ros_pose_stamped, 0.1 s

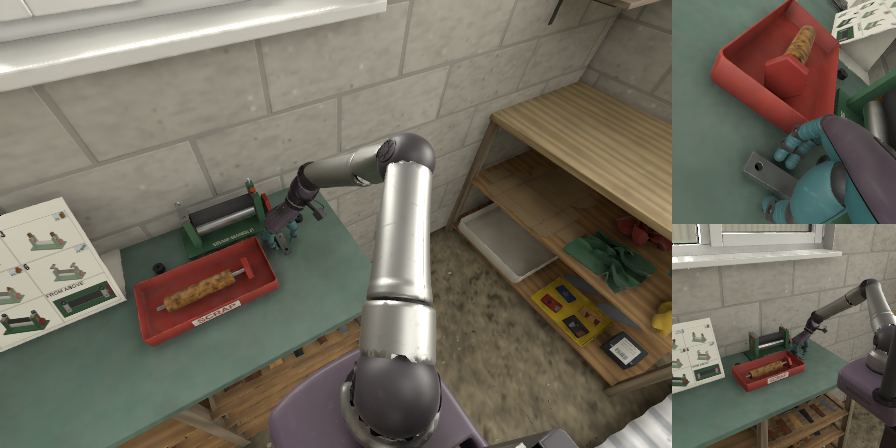R 587 -13 15, 0 2 -100, 1 100 2, 37, tips 15 20 124, 24 73 125, 6 73 125, -10 40 66, -21 39 59. Base. Camera 10 116 803, 55 -30 -78, -47 -88 0
pose: {position: {x: 0.5867, y: -0.0132, z: 0.0152}, orientation: {x: -0.005, y: -1.000, z: -0.010, w: 0.001}}
gripper: {position: 0.0375}
thumb: {thumb_x: 0.0151, thumb_y: 0.0203, thumb_z: 0.1245}
index: {index_x: 0.0236, index_y: 0.0729, index_z: 0.1251}
middle: {middle_x: 0.0062, middle_y: 0.0728, middle_z: 0.1250}
ring: {ring_x: -0.0102, ring_y: 0.0404, ring_z: 0.0656}
little: {little_x: -0.0214, little_y: 0.0386, little_z: 0.0593}
base: {forward: 0.0000, left: 0.0000, turn_left: 0.000}

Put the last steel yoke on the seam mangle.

pose: {position: {x: 0.5865, y: -0.0132, z: 0.0127}, orientation: {x: -0.005, y: -1.000, z: -0.010, w: 0.000}}
gripper: {position: 0.0376}
thumb: {thumb_x: 0.0151, thumb_y: 0.0202, thumb_z: 0.1246}
middle: {middle_x: 0.0062, middle_y: 0.0736, middle_z: 0.1249}
ring: {ring_x: -0.0103, ring_y: 0.0403, ring_z: 0.0656}
little: {little_x: -0.0209, little_y: 0.0387, little_z: 0.0592}
